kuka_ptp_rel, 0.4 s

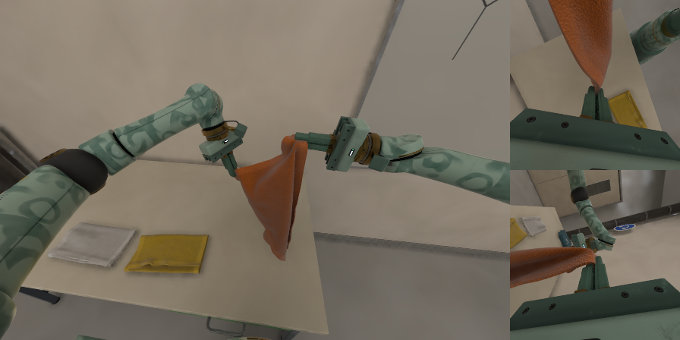R joints 88 52 -93 105 -1 39 -22, 454 -49 1378, 7 100 5, 0 -5 100, 3. L joints 79 31 -67 84 132 -117 -34, 492 124 1231, -9 -29 -95, -82 56 -10, 3. Torso joints 526. Base. Head 7 40. Camera 105 10 1573, 76 9 -64, 12 -99 0

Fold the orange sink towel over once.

R: PTP_REL {A1 0.28, A2 3.68, A3 0.45, A4 8.15, A5 5.47, A6 -20.88, A7 5.90}
R: GRIP(1.4)
L: PTP_REL {A1 2.90, A2 2.80, A3 -0.76, A4 5.60, A5 -6.52, A6 2.07, A7 8.28}
L: GRIP(1.5)
